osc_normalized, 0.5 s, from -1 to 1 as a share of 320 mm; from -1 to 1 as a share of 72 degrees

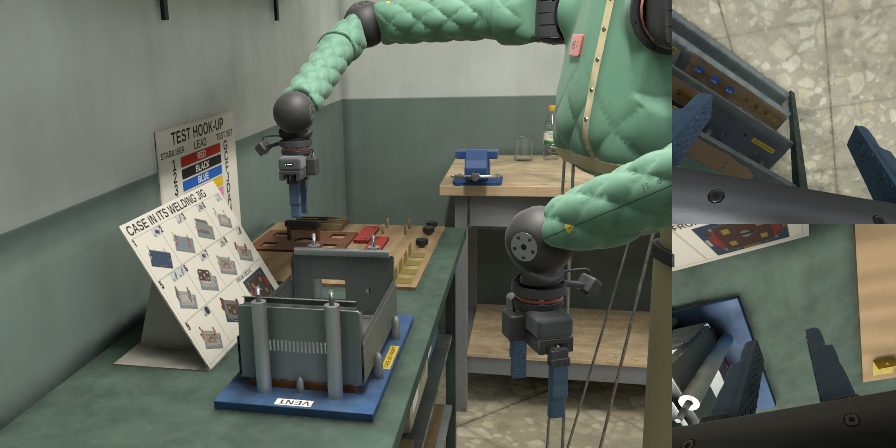R 679 -246 212, 0 2 -100, -41 -91 -2, 36. L 453 456 102, 0 0 -100, 0 100 0, 110. Base. Camera 871 1358 583, -16 -96 -24, -98 18 -4

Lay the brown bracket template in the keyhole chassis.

[-0.057, -0.413, -0.075, -0.004, -0.002, 0.000, 0.35, 0.000, 0.000, 0.000, 0.000, 0.000, 0.000, -1.00, 0.000, 0.000, 0.000]
